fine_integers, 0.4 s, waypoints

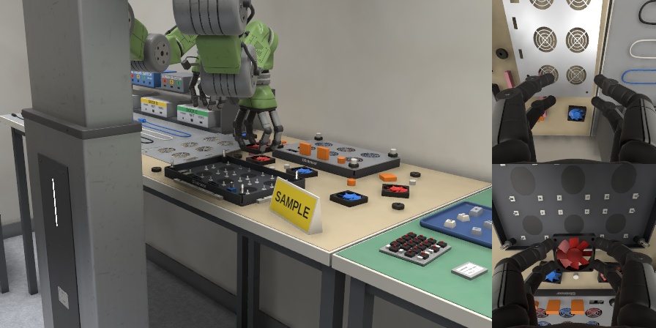R 341 1 82, 1 0 -100, 0 100 0, 53, tips 18 -34 146, 18 35 146, -18 35 146, -18 -34 146. L 453 351 131, 1 0 -100, 1 100 0, 54, tips 18 35 147, 18 -35 147, -18 -35 146, -18 35 146. Base. Camera -541 -955 382, 64 72 -26, 75 -66 1
34051,119,8184,-78,31339,-34,5311,1844,-3395,14586,1842,3517,14607,-1842,3488,14625,-1842,-3431,14602,45254,35127,13123,80,31364,-14,5437,1842,3510,14663,1842,-3527,14652,-1842,-3518,14619,-1842,3515,14635,0,0,0

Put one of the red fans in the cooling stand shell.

31625,115,4796,-74,31435,-44,3777,1844,-534,13684,1842,-733,12953,-1842,-763,12971,-1842,574,13101,45396,35123,13045,84,31372,-15,5470,1842,3525,14663,1842,-3551,14653,-1842,-3471,14632,-1842,3502,14640,25,7,-2
